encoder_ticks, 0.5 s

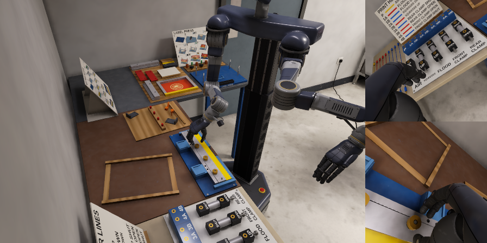R joints -23 10 -21 92 -32 -93 74, 425 -46 77, -1 -1 -100, 84 -55 0, 34, tips 15 22 124, 23 71 125, 6 71 125, -10 40 66, -21 39 60. L joints 26 87 90 72 -54 -107 -115, 401 560 273, 0 0 -100, -92 38 0, 96, tips 15 12 123, 21 -106 124, 4 -106 125, -13 -107 122, -28 -104 102. Torso joints 734. Base. Camera 1257 632 1014, -58 -55 -60, -68 73 -1
1783,2167,1807,3092,1679,995,2884,34,15,22,124,23,71,125,6,71,125,-10,40,66,-21,39,60,2340,3034,3073,2865,1433,834,734,96,15,12,123,21,-106,124,4,-106,125,-13,-107,122,-28,-104,102,734,0,0,2048

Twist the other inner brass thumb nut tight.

1876,2058,1844,3201,1818,1245,2434,34,15,21,125,23,71,125,6,71,125,-10,40,65,-21,39,60,2340,3034,3073,2864,1433,835,735,96,15,12,123,21,-106,124,4,-106,125,-13,-107,122,-28,-104,102,734,0,0,2048
